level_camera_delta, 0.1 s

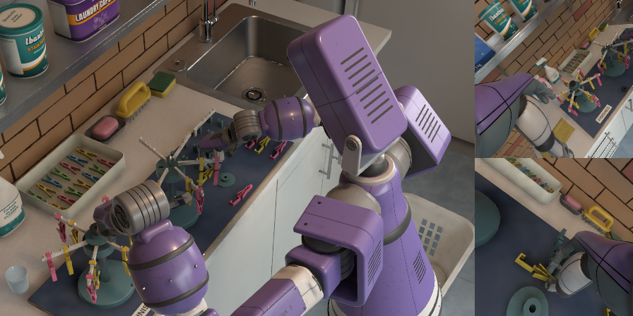R -62 1450 1519, 0 100 1, -86 -1 51, 7, tips 15 36 124, 23 59 125, 7 57 125, -10 41 63. L -197 1028 874, 0 100 0, 62 0 -78, 90, tips 15 6 124, 23 -99 125, 6 -99 125, -10 -40 66. Base. Camera 1477, 1 68 73, 100 -1 0

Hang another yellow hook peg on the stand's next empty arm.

R500489500500500500493t501514495i499493498m499493497r500500498 L500500500500500500501t500500500i500500500m500500501r500500500 B500500500
